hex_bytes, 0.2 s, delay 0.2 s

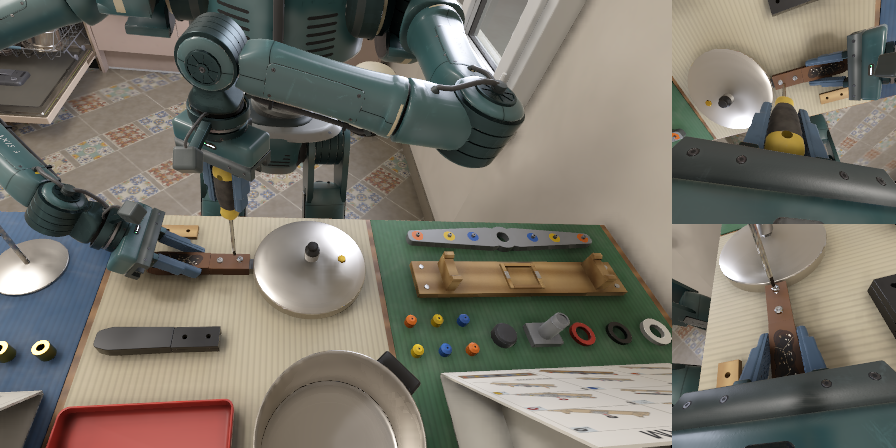R -171 565 381, 80 59 6, 8 0 -100, 33. L -102 404 387, 0 100 -1, -91 0 41, 32. Base. Camera 584, 10 75 65, 99 -13 0

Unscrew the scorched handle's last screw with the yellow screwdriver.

800800800800800800FF281F8117FE7EF815DAAFEF800800800
